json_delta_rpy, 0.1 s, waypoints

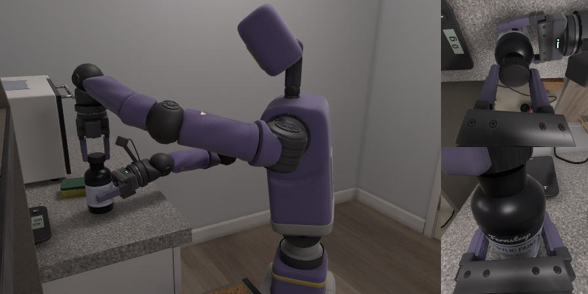R 483 216 930, 57 81 -17, 82 -57 1, 61. L 477 210 1023, 0 0 -100, -82 -57 0, 38. Camera -38 902 1315, 28 -91 -32, -96 -30 1

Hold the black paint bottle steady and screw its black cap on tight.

{"right": {"position": {"x": 0.0, "y": 0.3, "z": 0.3}, "grip": 0.75}, "left": {"position": {"x": 1.1, "y": 1.2, "z": -9.4}, "rotation": {"roll": -0.1, "pitch": 0.2, "yaw": 0.0}, "grip": 0.00}}
